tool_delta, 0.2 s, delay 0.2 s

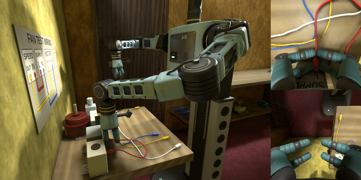R -117 201 990, 6 100 2, 33 0 -95, 22, tips 19 -19 109, 19 19 109, -19 19 109, -19 -19 109. L -103 358 505, 3 100 1, 27 0 -96, 1, tips 19 9 107, 19 -8 107, -19 -13 107, -19 13 107. Base. Camera 376, -1 27 96, 100 2 0

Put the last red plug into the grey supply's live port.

R500500500500500500501t500500501i500500500m500500500r500500500 L506499502500501498518t500508502i500490502m500495502r500506502 B500500500
